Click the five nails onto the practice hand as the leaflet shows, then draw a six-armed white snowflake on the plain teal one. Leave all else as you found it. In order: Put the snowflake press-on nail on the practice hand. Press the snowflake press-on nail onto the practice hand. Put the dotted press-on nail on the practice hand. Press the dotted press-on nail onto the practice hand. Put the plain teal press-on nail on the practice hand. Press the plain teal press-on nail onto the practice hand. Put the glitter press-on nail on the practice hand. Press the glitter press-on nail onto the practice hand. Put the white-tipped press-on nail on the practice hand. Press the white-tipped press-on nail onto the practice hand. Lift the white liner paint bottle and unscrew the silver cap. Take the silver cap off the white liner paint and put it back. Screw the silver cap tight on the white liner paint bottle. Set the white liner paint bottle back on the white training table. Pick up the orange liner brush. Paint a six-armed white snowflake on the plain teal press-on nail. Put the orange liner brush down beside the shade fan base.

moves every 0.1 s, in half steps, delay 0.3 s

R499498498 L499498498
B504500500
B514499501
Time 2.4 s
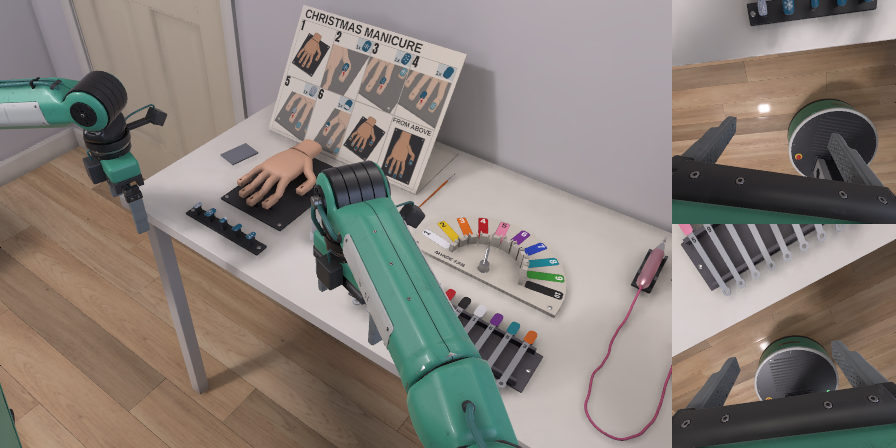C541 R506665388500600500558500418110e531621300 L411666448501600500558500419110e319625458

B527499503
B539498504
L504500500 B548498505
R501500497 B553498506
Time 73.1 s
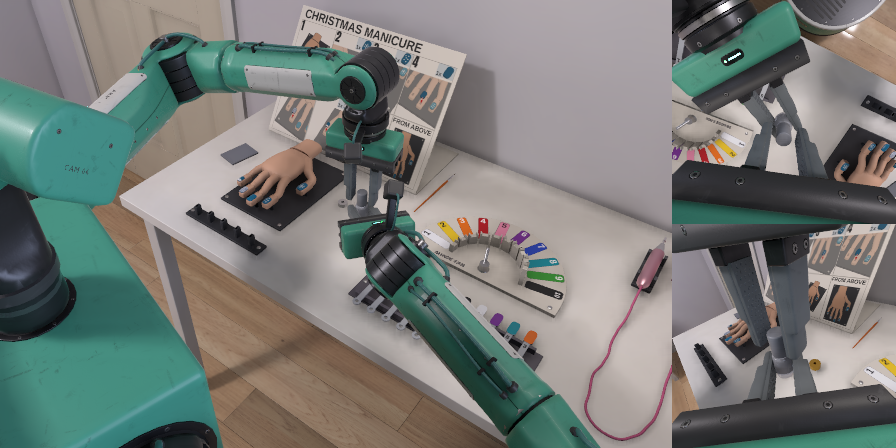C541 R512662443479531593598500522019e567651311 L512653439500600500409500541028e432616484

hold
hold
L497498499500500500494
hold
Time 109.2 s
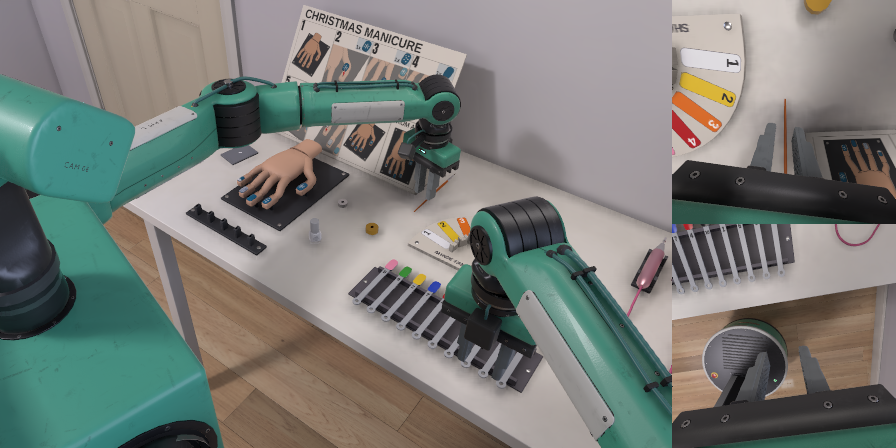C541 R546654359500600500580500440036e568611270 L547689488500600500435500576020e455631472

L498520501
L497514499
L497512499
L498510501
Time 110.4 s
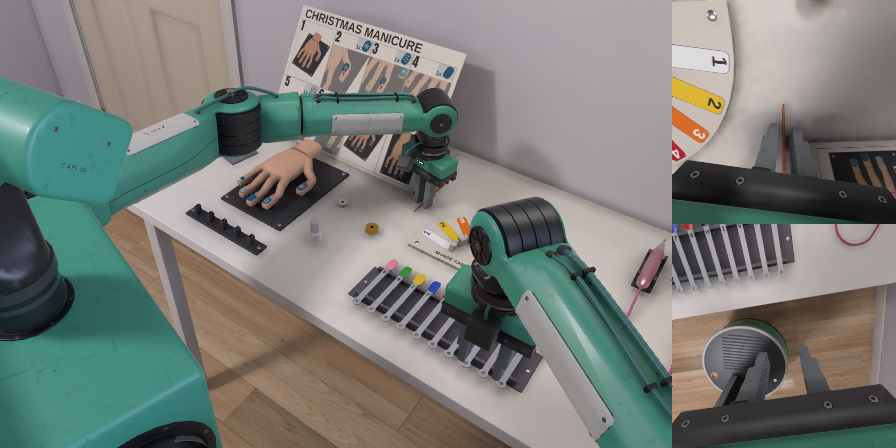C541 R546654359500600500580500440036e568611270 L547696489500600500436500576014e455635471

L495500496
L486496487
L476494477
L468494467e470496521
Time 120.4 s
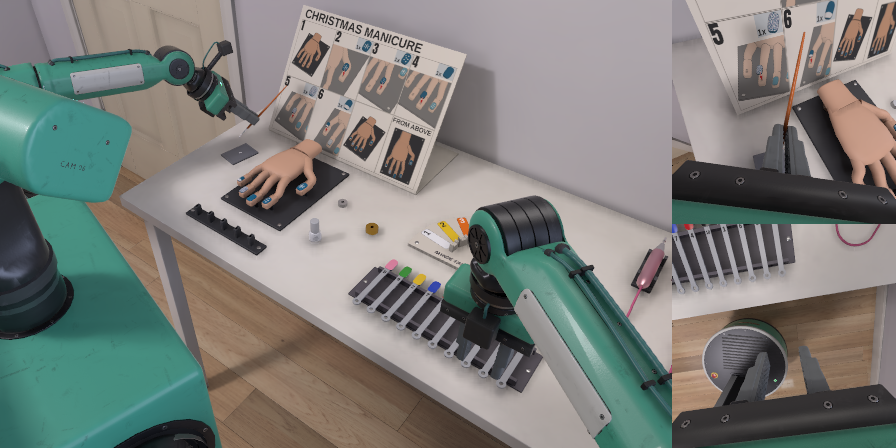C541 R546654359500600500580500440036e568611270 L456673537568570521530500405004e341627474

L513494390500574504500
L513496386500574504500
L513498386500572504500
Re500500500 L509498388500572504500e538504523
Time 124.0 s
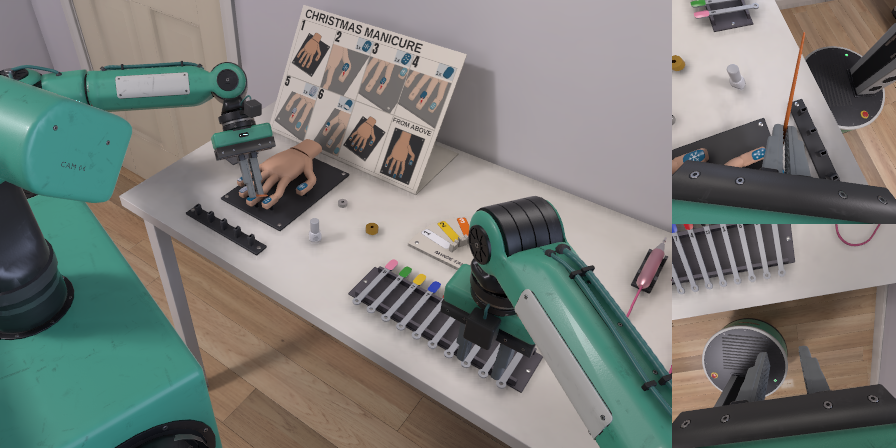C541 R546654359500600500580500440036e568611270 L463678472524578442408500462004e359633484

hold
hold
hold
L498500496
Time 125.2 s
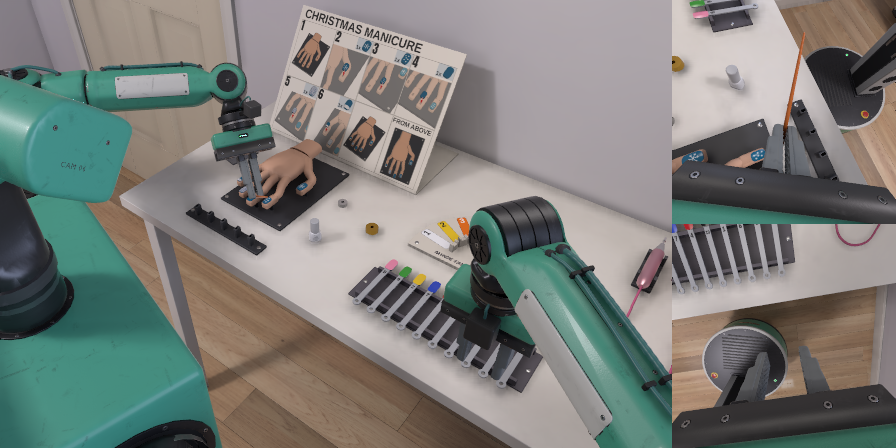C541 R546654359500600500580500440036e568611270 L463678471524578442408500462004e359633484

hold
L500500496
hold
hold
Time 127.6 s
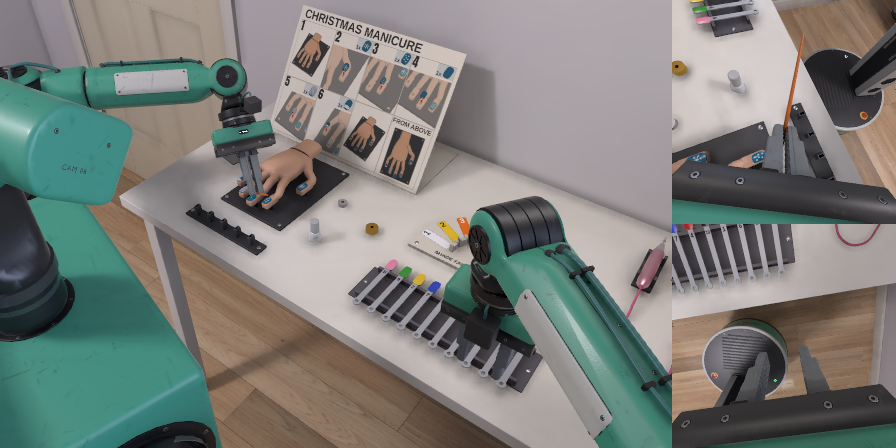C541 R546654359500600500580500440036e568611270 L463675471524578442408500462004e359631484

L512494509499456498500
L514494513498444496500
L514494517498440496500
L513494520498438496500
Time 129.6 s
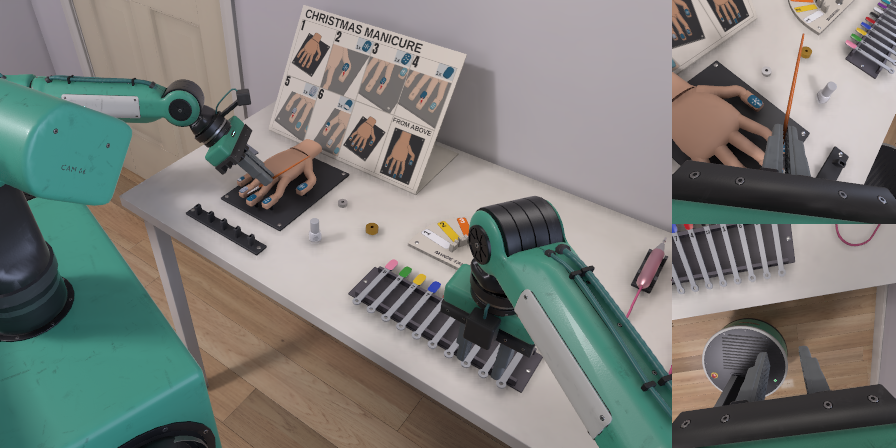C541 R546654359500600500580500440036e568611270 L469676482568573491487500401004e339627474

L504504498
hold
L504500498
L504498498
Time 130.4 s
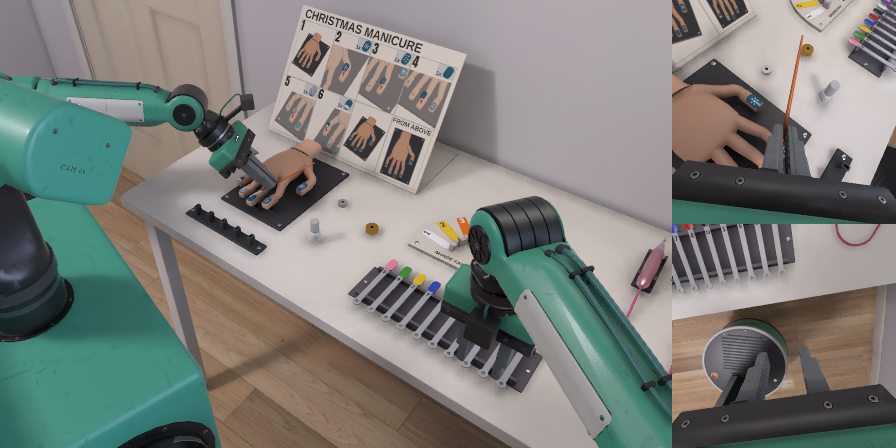C541 R546654359500600500580500440036e568611270 L470678482567574491487500401004e341628475

L504498498
hold
hold
hold
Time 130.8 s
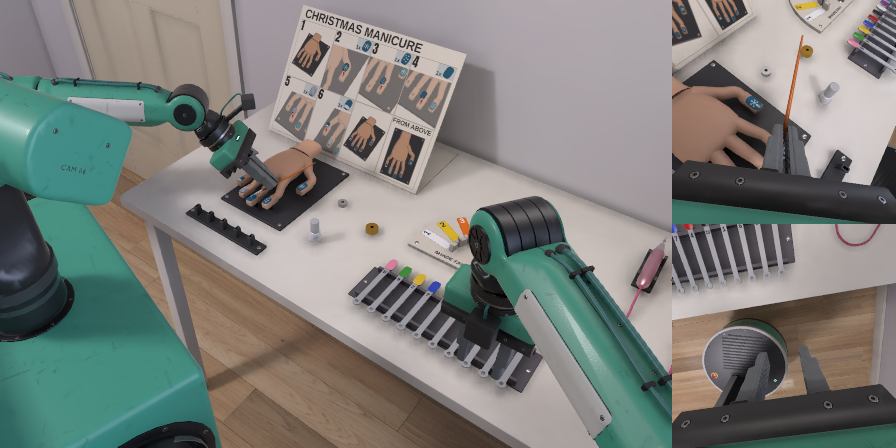C541 R546654359500600500580500440036e568611270 L470678482567573491487500401004e341628475

hold
L501498497
L503500496
hold
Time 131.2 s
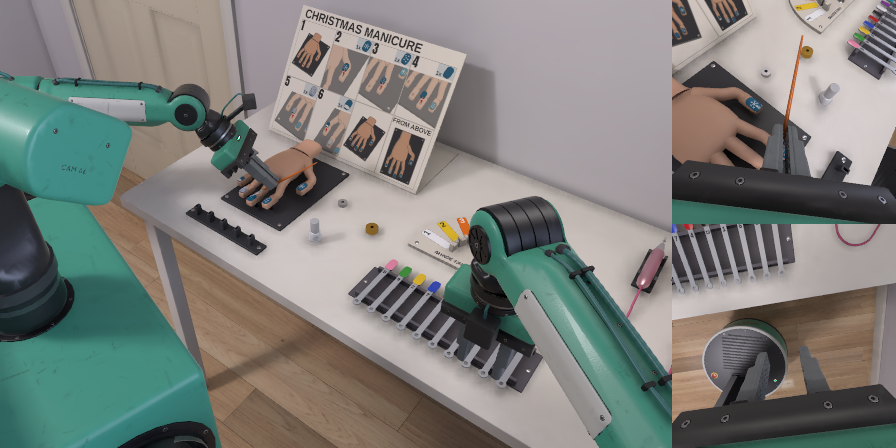C541 R546654359500600500580500440036e568611270 L471677482567573491487500401004e342628475

hold
L501498497
L503498496
hold
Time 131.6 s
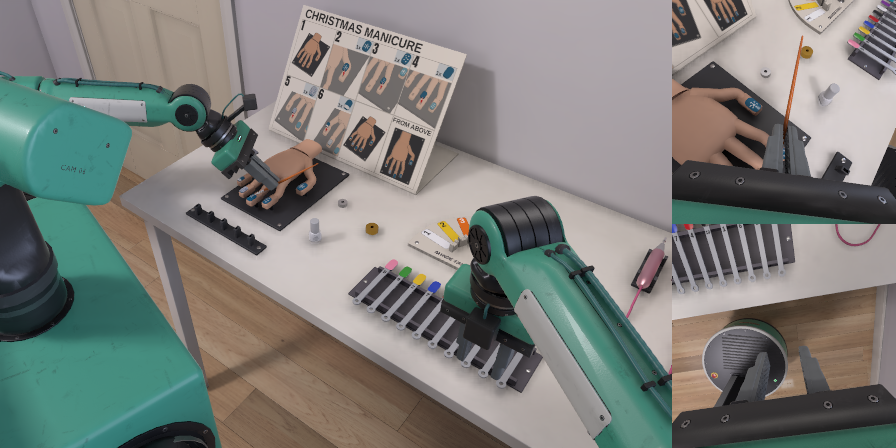C541 R546654359500600500580500440036e568611270 L471678481567573491487500401004e342628475

L502498499
L502498499
hold
L501498497
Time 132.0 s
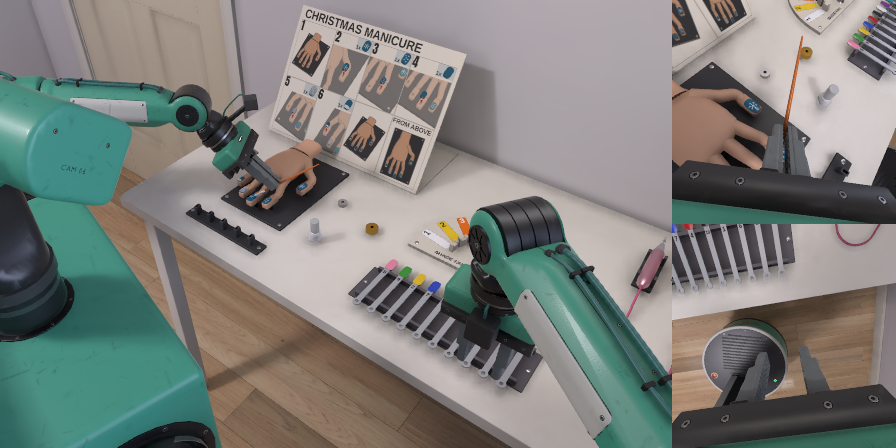C541 R546654359500600500580500440036e568611270 L472678481567573491487500401004e342628475

L501500497
hold
L502500499
hold
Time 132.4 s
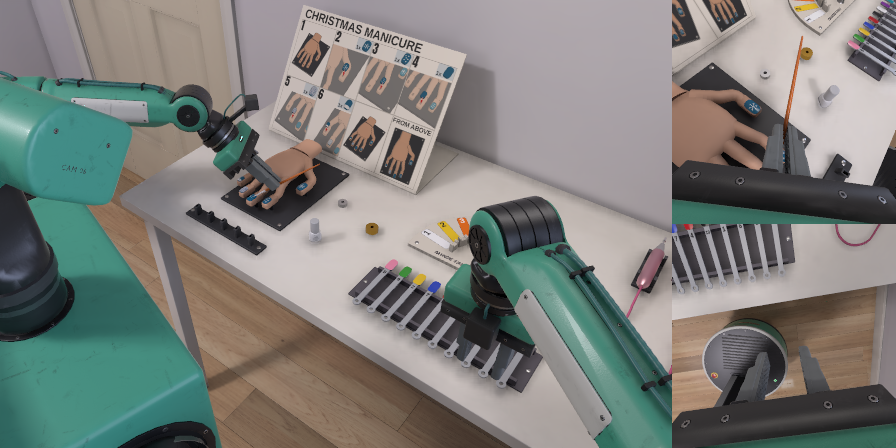C541 R546654359500600500580500440036e568611270 L472678481567573491487500401004e343628476

hold
L503500496502500499500
hold
L501498497
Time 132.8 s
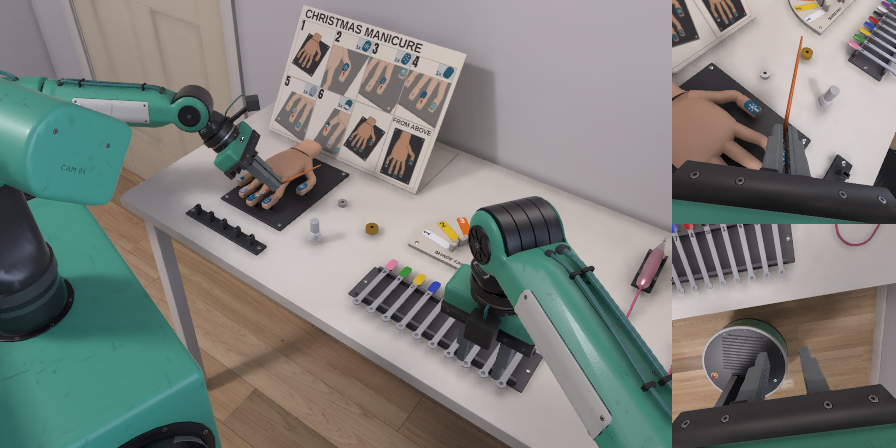C541 R546654359500600500580500440036e568611270 L472678481567573491487500401004e343629476

L497492499
L493486499
L490482499
L491484500
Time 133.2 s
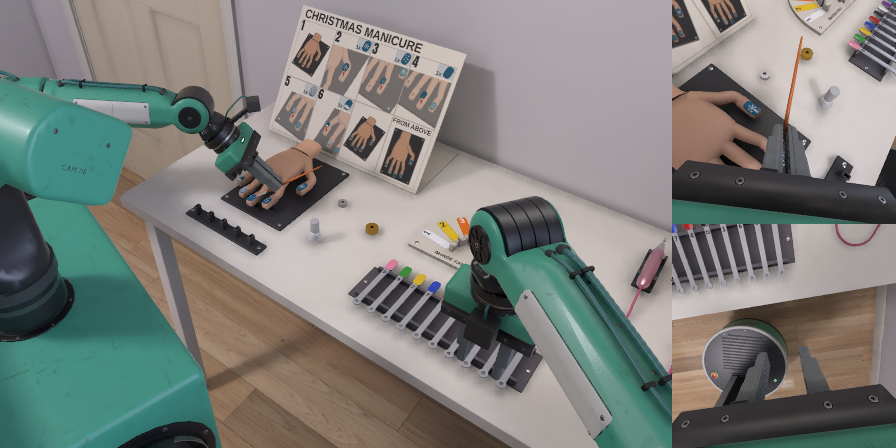C541 R546654359500600500580500440036e568611270 L473678481567573492487500401004e343629476

L496488500
hold
hold
hold
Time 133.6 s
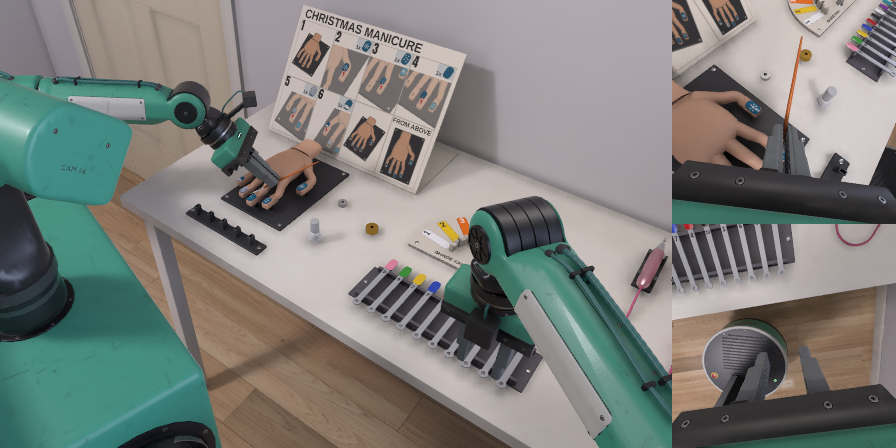C541 R546654359500600500580500440036e568611270 L471675481568573492487500401004e342628475

L498474505
L494452519500496500500
L484456559500486500500
L477476599499478498500
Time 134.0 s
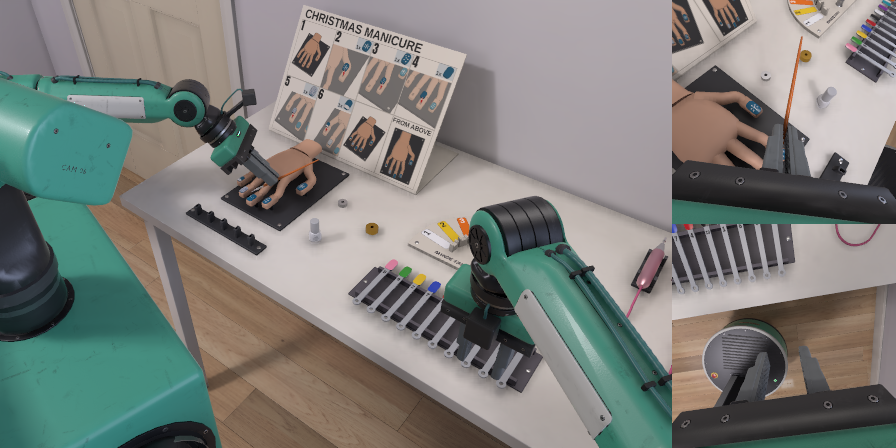C541 R546654359500600500580500440036e568611270 L471675481568573492487500401004e342628475

L472492623500472496500
L470496628501470497500
L468496629501470497500
L469498626503470496500
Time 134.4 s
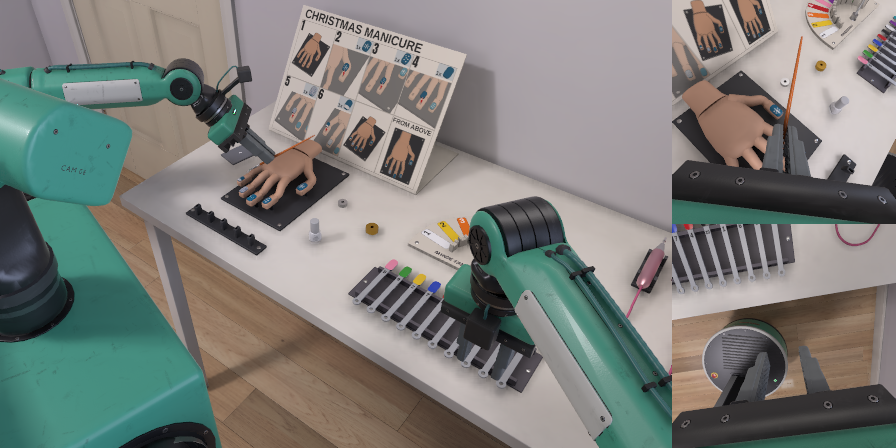C541 R546654359500600500580500440036e568611270 L469668493568573497496500400004e340627474

L465508619504470498500
L462520605502472499500
L461540570502480499500
L461556533
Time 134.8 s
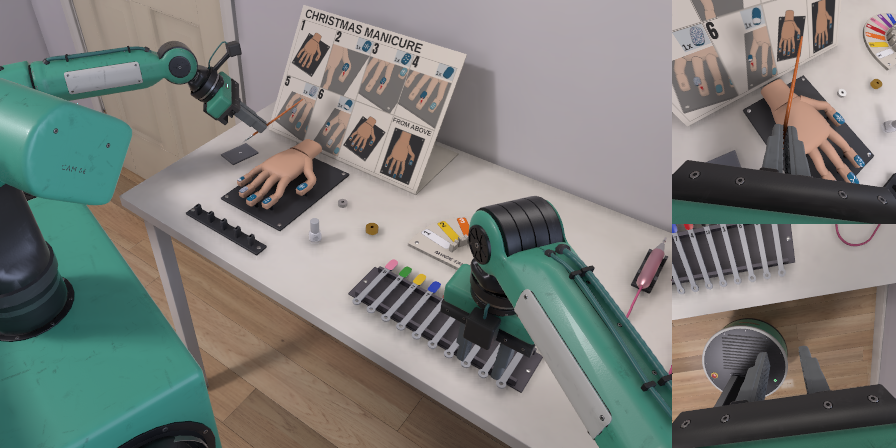C541 R546654359500600500580500440036e568611270 L462667521569571511517499401004e340627474

L466558505
L474546494
L486526492
hold
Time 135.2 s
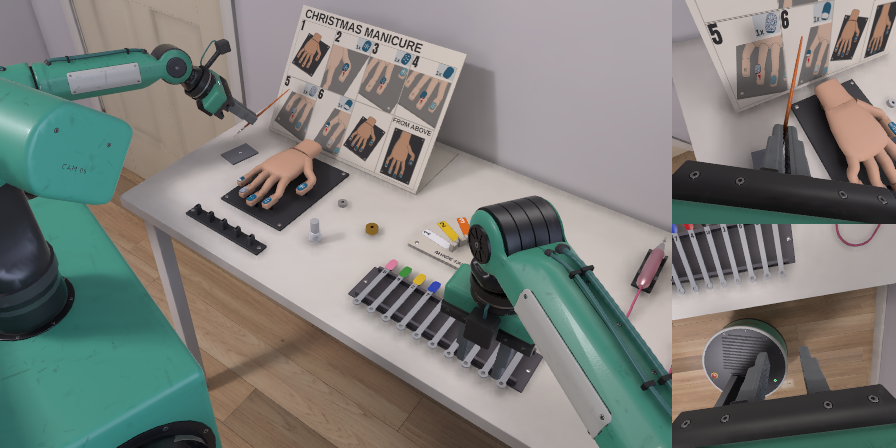C541 R546654359500600500580500440036e568611270 L454676537567571521530500405004e339627474

L499498498
hold
L502498499
L516502500
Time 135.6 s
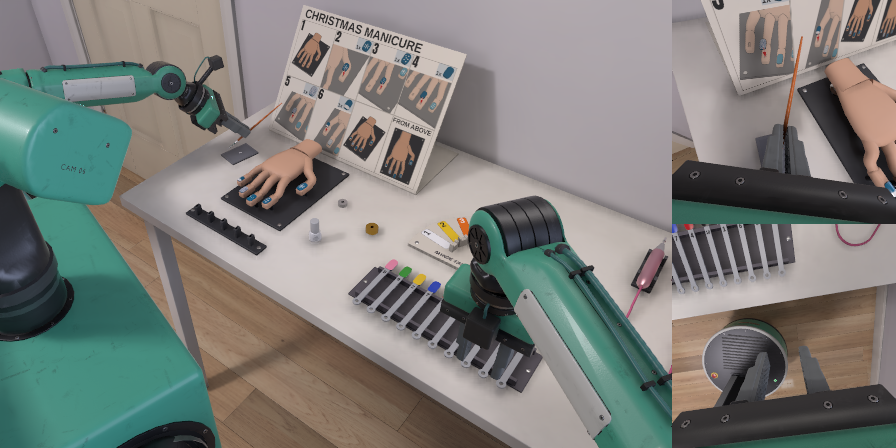C541 R546654359500600500580500440036e568611270 L451682536567571522531500405004e338627472

L528506505
L531508506
L523508504e520506516
L514508501e516502512
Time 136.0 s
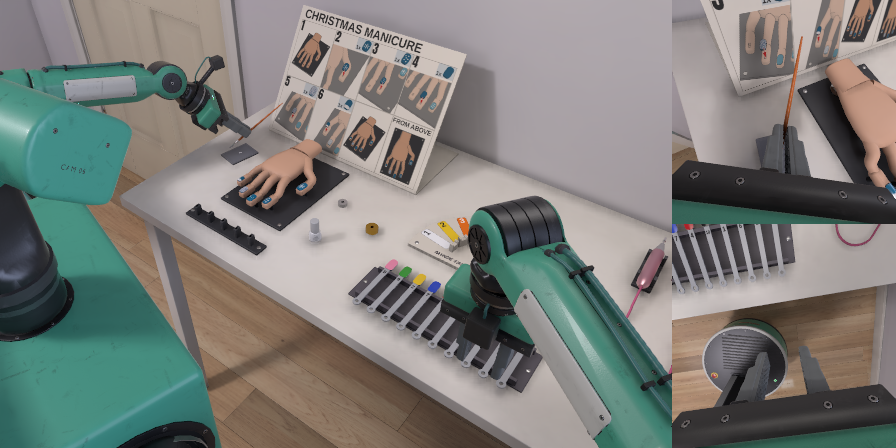C541 R546654359500600500580500440036e568611270 L452683536567571522530500405004e339627473

L508506502e514502508
L504502500e507502505
hold
L495484496
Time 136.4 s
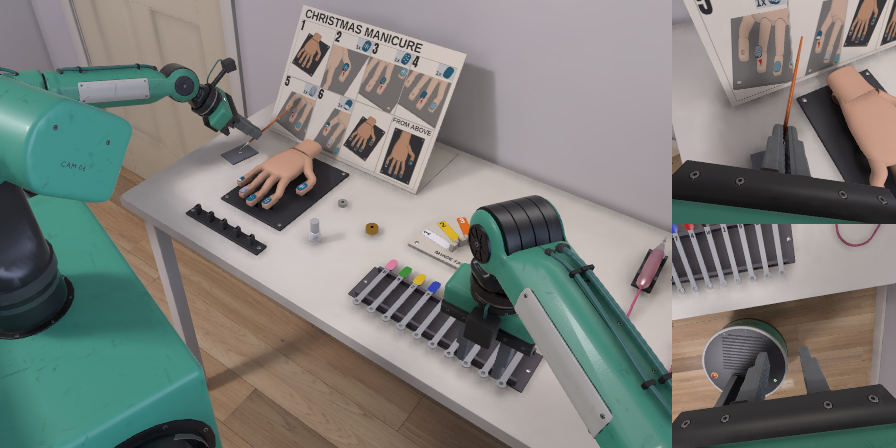C541 R546654359500600500580500440036e568610270 L457685538567571522530500405004e343629476

L493474495
L493478495
hold
hold
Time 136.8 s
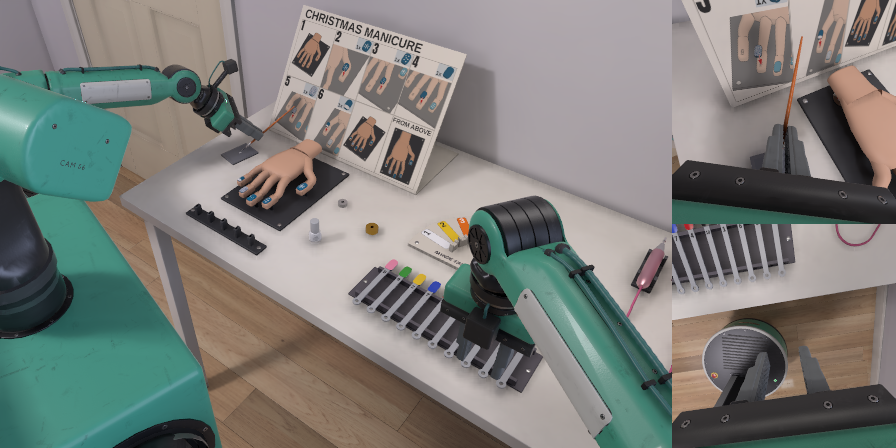C541 R546654359500600500580500440036e568610270 L457685538567571522530500405004e343628476

hold
L499472498
L500446496
L503428485500498500500
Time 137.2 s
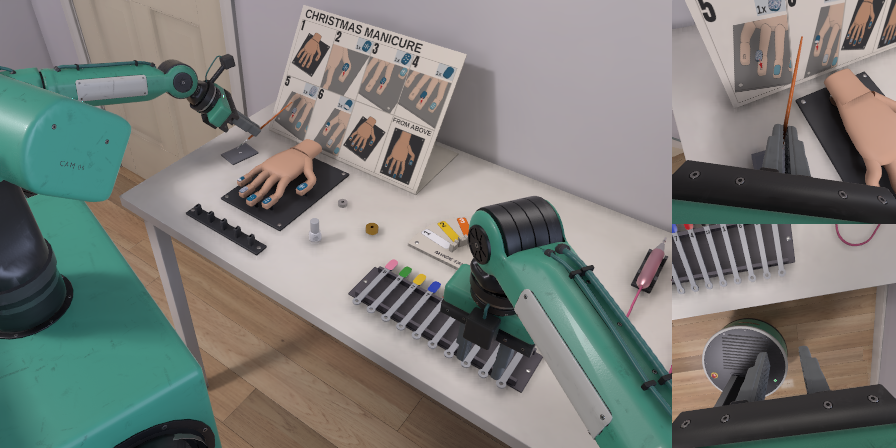C541 R546654359500600500580500440036e568610270 L456683538567571522530500405004e342628475

L507428467500492500500
L513444436502476499500
L517466406503462496500
L520480391503456496500
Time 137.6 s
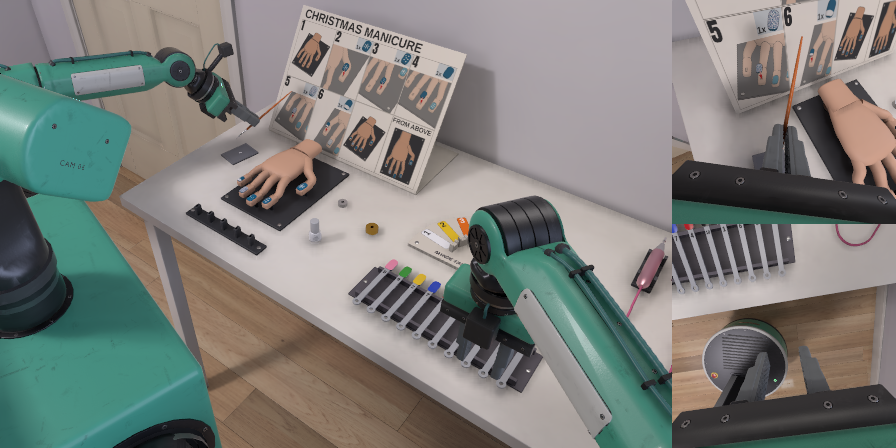C541 R546654359500600500580500440036e568610270 L456674537567571522531500405004e341627475

L520488386503456496500
L522494386503456496500
L521496388503458496500
L515506407503462496500
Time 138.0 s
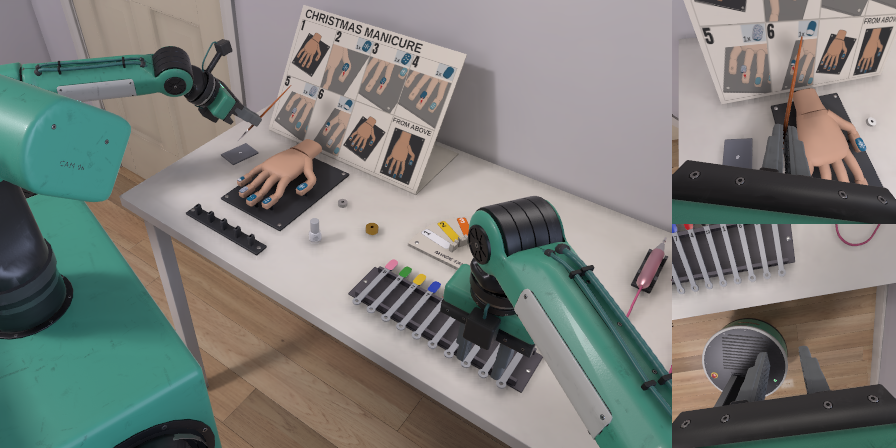C541 R546654359500600500580500440036e568610270 L460666519561569538552500415004e337625472

L512522430501470497500
L506536460502484499500e540514524
L502540483500494500500
L498526496
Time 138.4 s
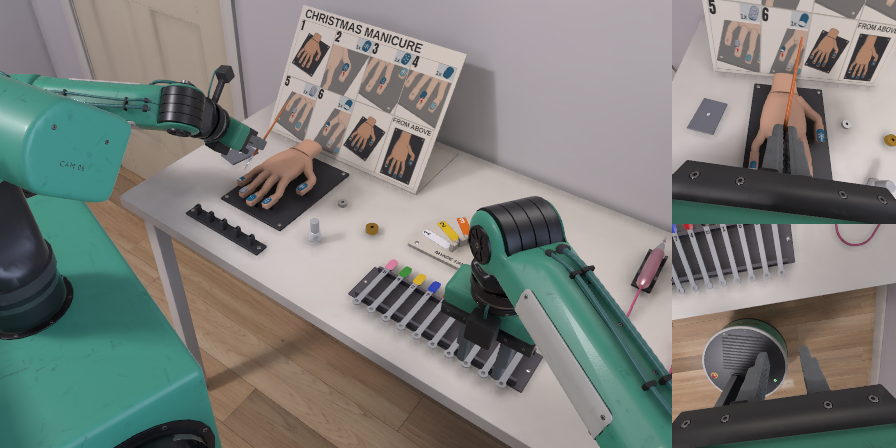C541 R546654359500600500580500440036e568610270 L464666497549567556575500434004e344628476

hold
L499500498
hold
hold
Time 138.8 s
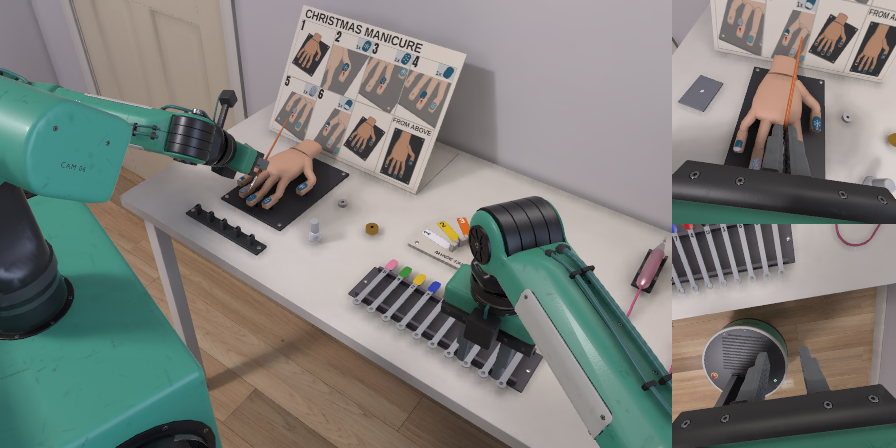C541 R546654359500600500580500440036e568611270 L465673492545566559580500440004e349630479

L500504496
L499510494
L500512496
L500510500
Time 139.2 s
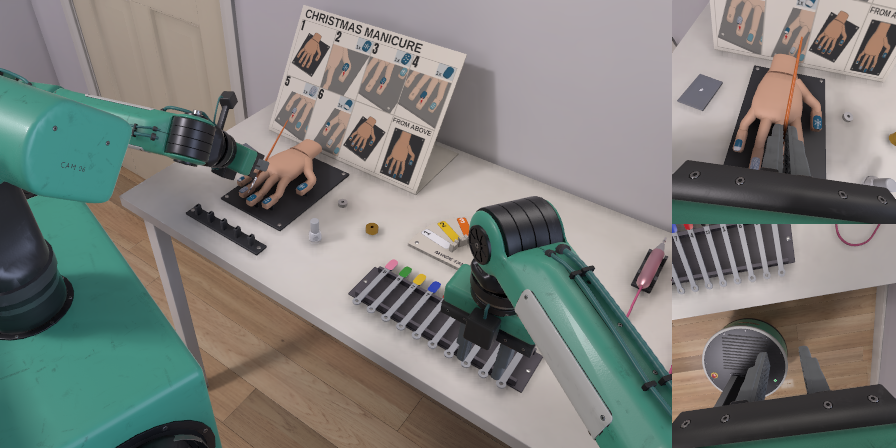C541 R546654359500600500580500440036e568611270 L465673492545567559580500439004e349630479

L501508502
L501506502
L501504502
L501502502
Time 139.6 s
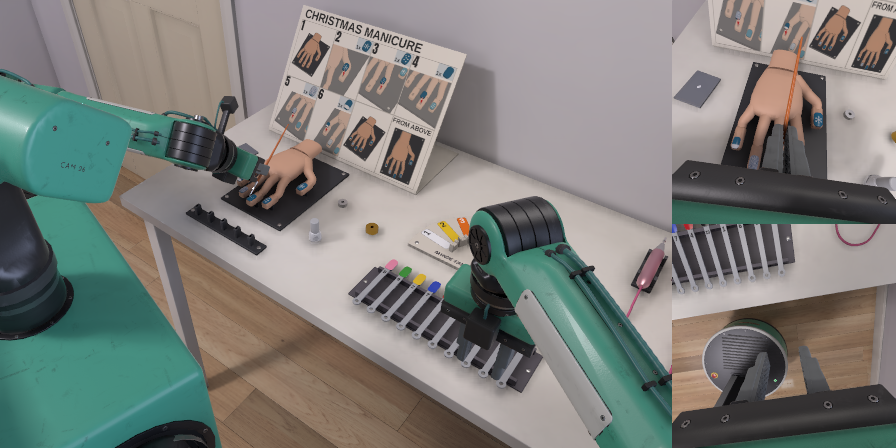C541 R546654359500600500580500440036e568611270 L465676491545567559580500439004e349631479

L501502502
L501500502
hold
L501498502
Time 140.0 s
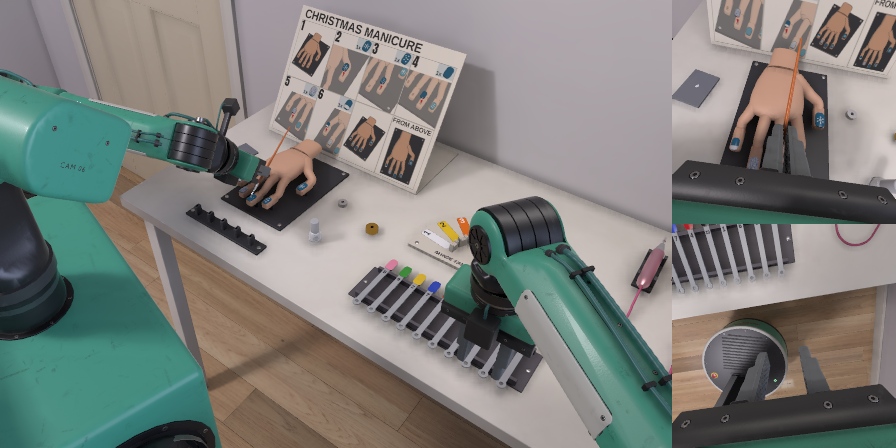C541 R546654359500600500580500440036e568611270 L465677492545567559580500439004e350631480

L503498501
L503498501
hold
L501498502
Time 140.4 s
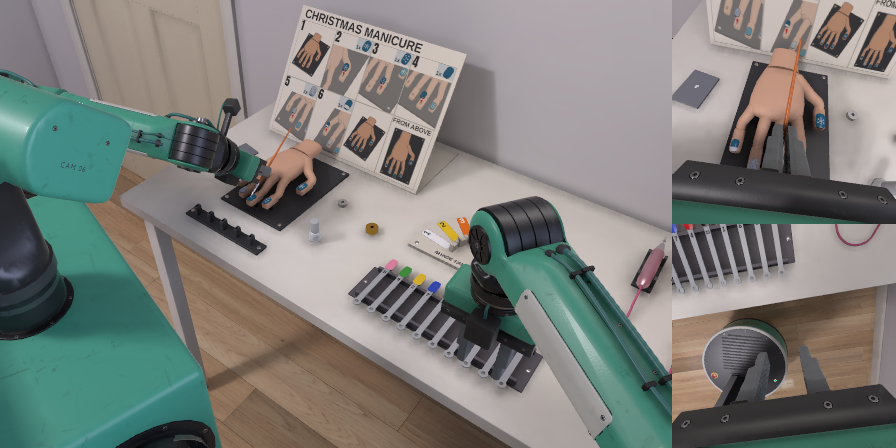C541 R546654359500600500580500440036e568611270 L466677493545567559580500439004e350631480

hold
hold
hold
hold
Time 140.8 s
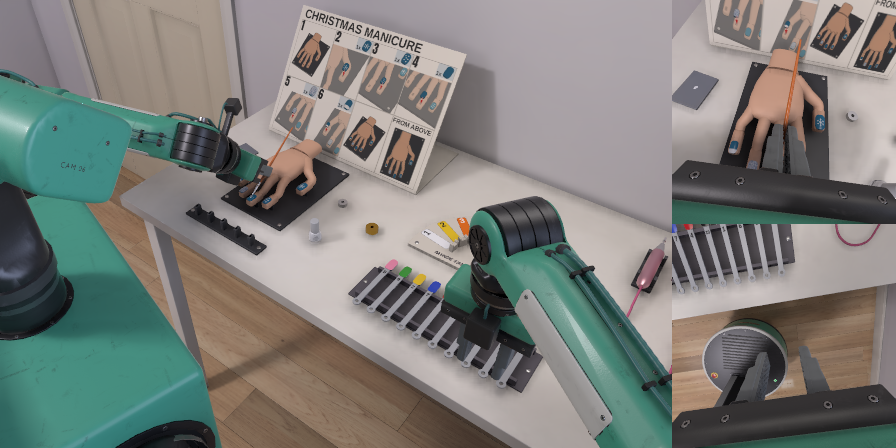C541 R546654359500600500580500440036e568611270 L466677493545567559580500439004e351631480

L500498500
hold
L501498502
hold
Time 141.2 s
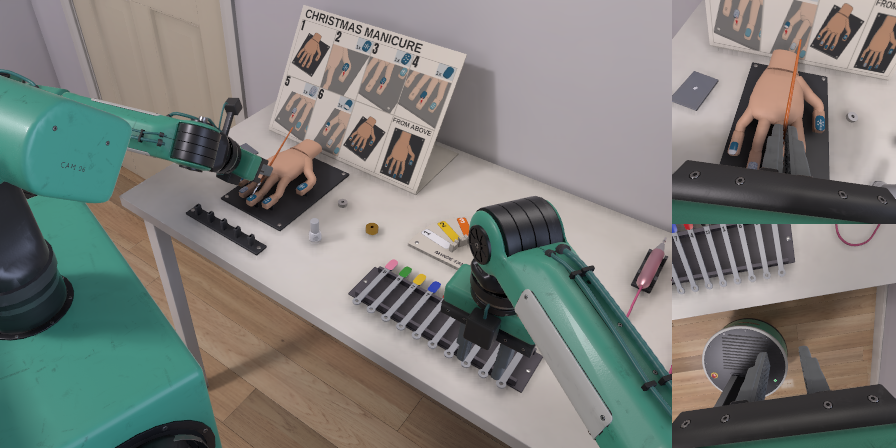C541 R546654359500600500580500440036e568611270 L466677493545567559580500439004e351631480

hold
L500500500
hold
L503498501
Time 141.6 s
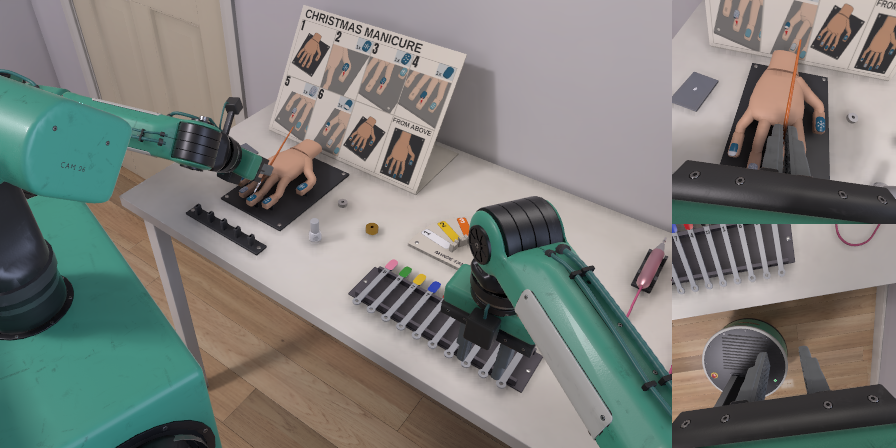C541 R546654359500600500580500440036e568611270 L466677494545567559580500439004e351631480

L503498501
hold
L500498500
L500498500
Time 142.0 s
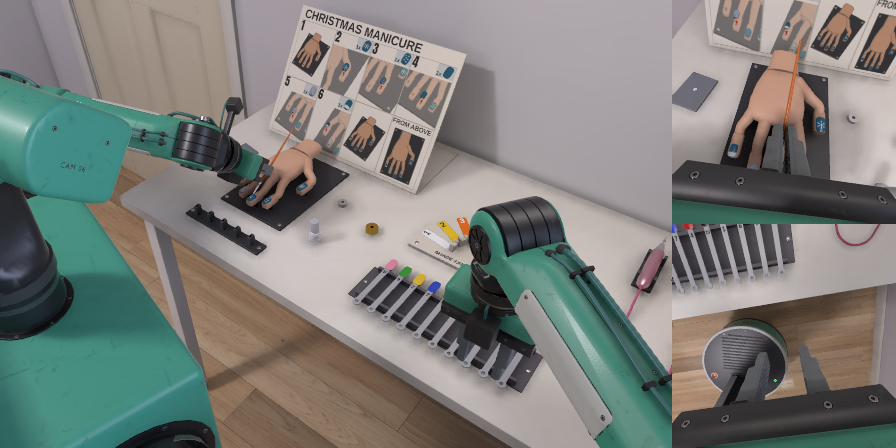C541 R546654359500600500580500440036e568611270 L467677494545567559580500439004e351631480

hold
hold
hold
L498494496
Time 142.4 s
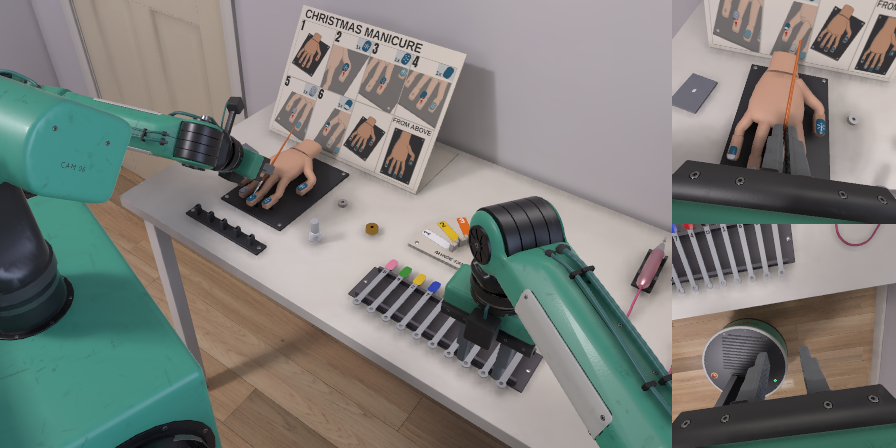C541 R546654359500600500580500440036e568611270 L467677495545567559580500439004e351631480

L497488495
L496482493
L493482492
hold
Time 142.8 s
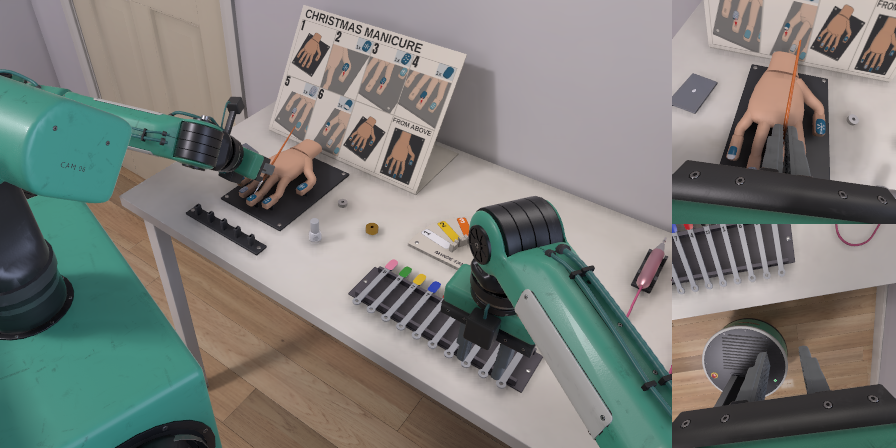C541 R546654359500600500580500440036e568611270 L467677494545567559580500439004e351631480

hold
hold
L497476504
L497456515500504500500
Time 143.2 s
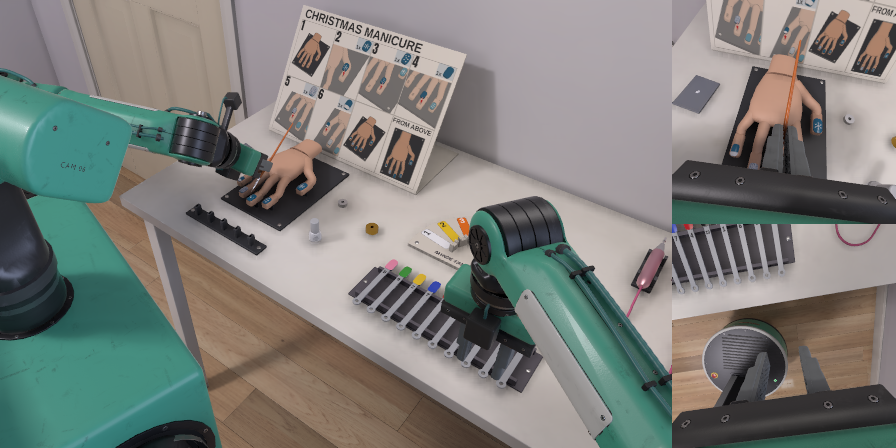C541 R546654359500600500580500440036e568611270 L466674493545567559580500439004e350631480

L494460547499518503500
L489478579499534503500
L484490600496542502500
L482496608496544500500
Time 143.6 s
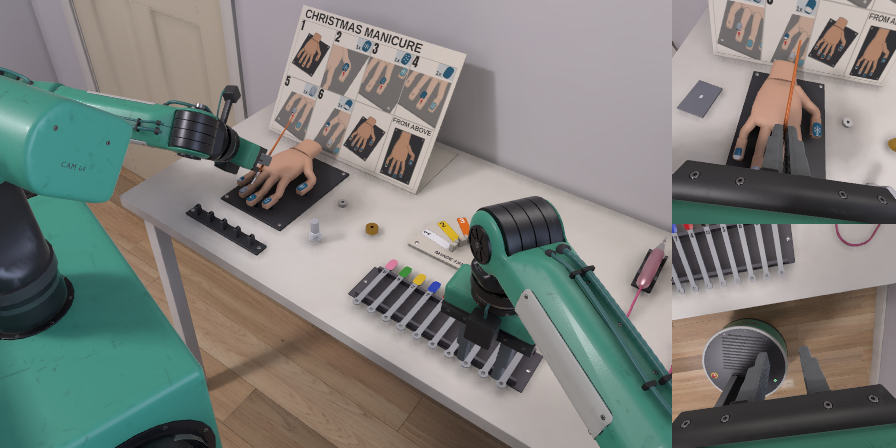C541 R546654359500600500580500440036e568611270 L466670495546567559579500439004e349630479

L482500608498544501500
L481502606499542503500
L478512592499540503500
L472526574500538500500
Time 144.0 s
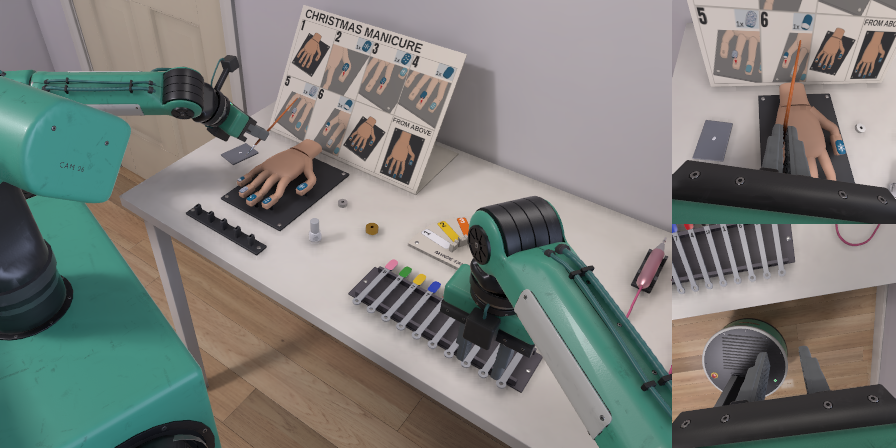C541 R546654359500600500580500440036e568611270 L463668514558569543559500420004e340626474

L468544545500524500500
L467556518
L470554498
L477542492
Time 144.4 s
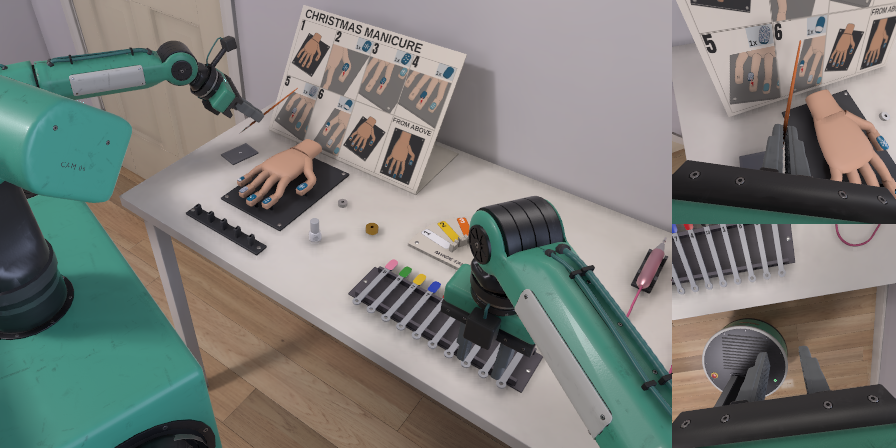C541 R546654359500600500580500440036e568611270 L458671534567570524534500406004e341627475

L487524493
hold
hold
hold
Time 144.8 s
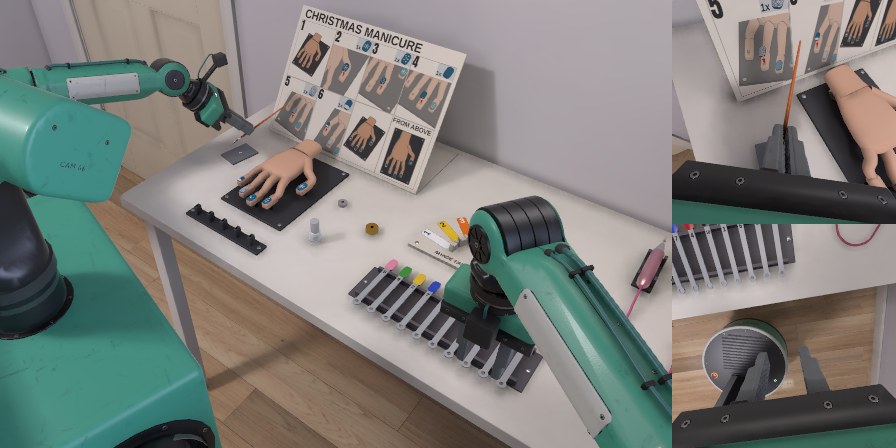C541 R546654359500600500580500440036e568611270 L452682537568570521530500405004e339627473

L500496496
L503498496
L512502500
L523506505
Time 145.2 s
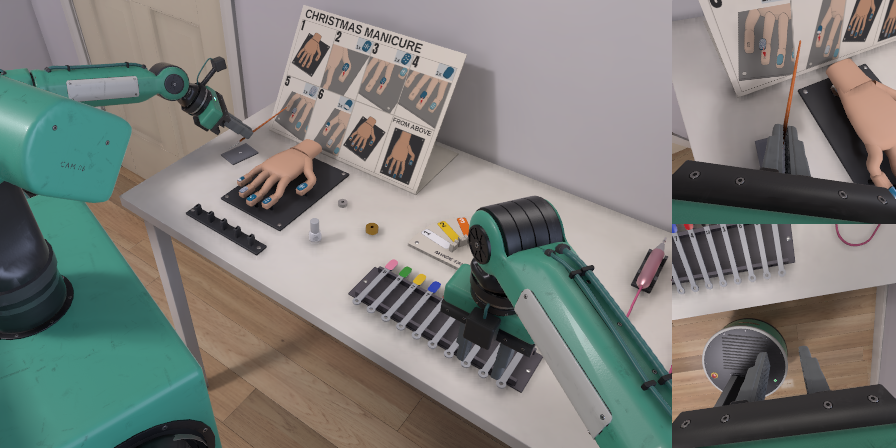C541 R546654359500600500580500440036e568611270 L452684537568571521530500405004e339627473

L527508508
L526508506
L518508504
L512506500
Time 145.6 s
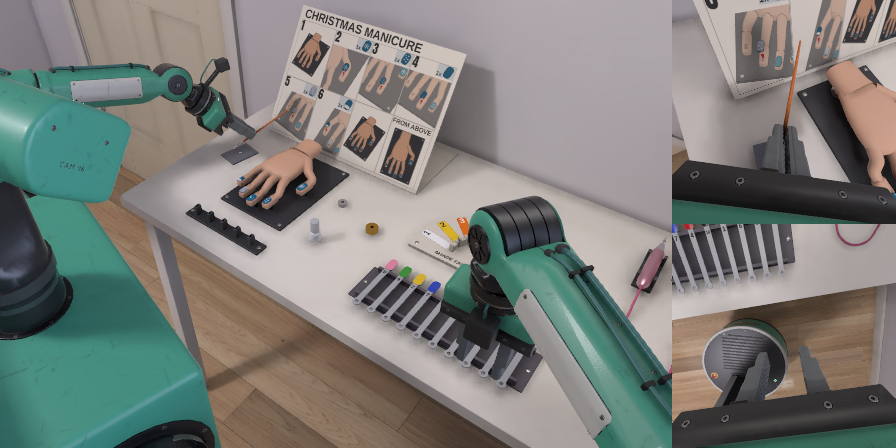C541 R546654359500600500580500440036e568611270 L454684537568571521530500405004e341628475

L509504500
L506504499
hold
L500498500502500499500
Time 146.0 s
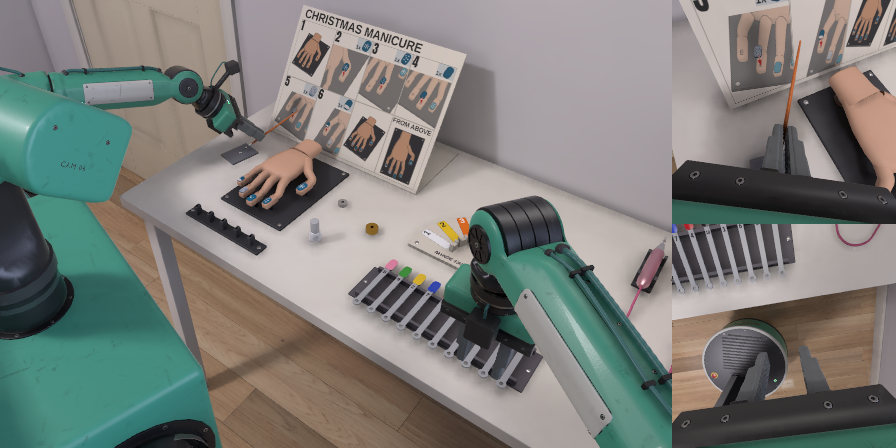C541 R546654359500600500580500440036e568611270 L459687539568571521530500405004e345630477

L496486497
L493476495
L493480495
hold
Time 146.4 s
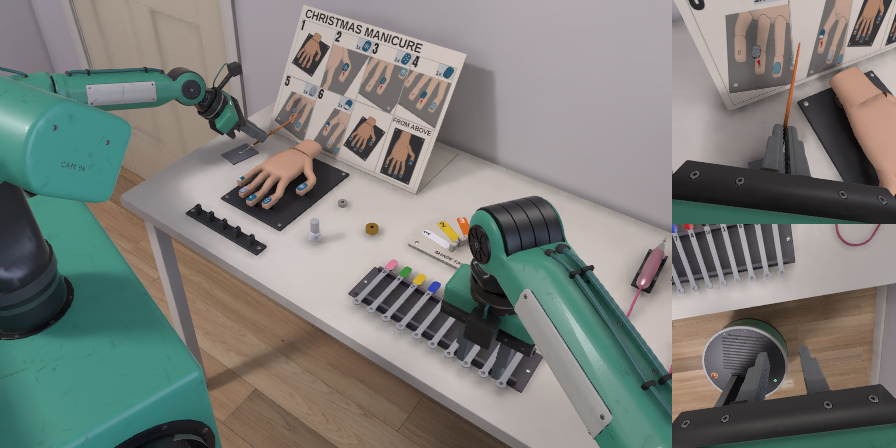C541 R546654359500600500580500440036e568611270 L460687539568570521530500405004e345630477

hold
hold
L501470497
L500444496
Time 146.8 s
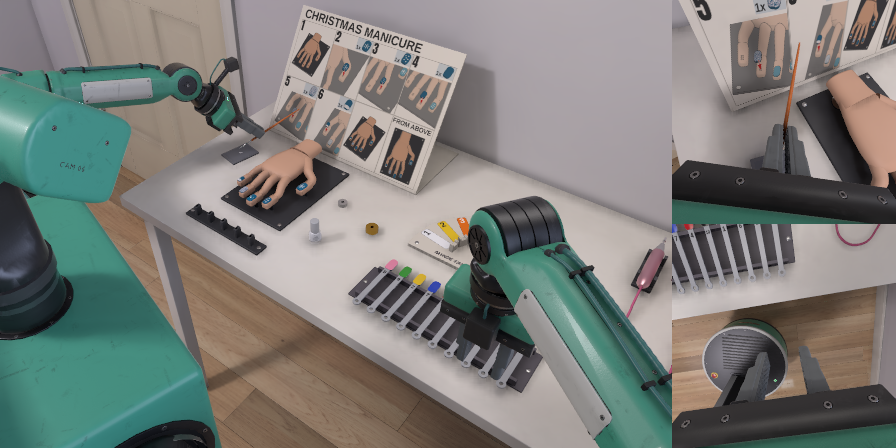C541 R546654359500600500580500440036e568611270 L458684538568570522530500405004e344629476

L501424486500498500500
L504422470500494500500
L508438441503480496500
L514462413503464494500
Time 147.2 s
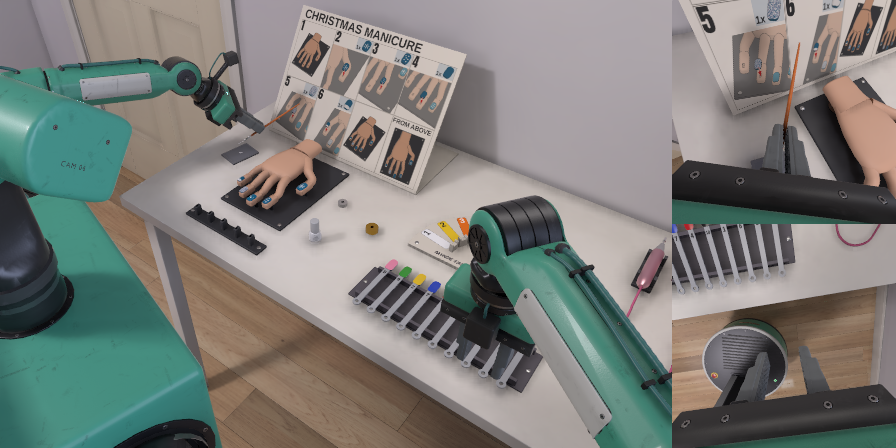C541 R546654359500600500580500440036e568611270 L459679538568570522530500405004e343629476

L517480393504458491500
L516488388504458491500
L515490387507456492500
L515490387507456492500
